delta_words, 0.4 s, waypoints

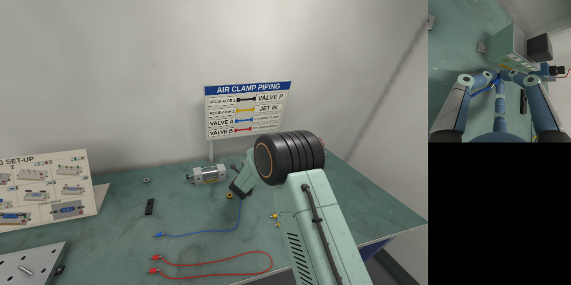R 191 633 626, 34 54 77, 90 -41 -11, 11, tips 0 -14 146, 9 5 144, -13 9 146. Base. Head -13 33. Camera 1528, 0 55 83, 100 0 0

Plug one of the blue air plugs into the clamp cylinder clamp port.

R up 10 close 11t500503499i501500500m503496498 B500500500
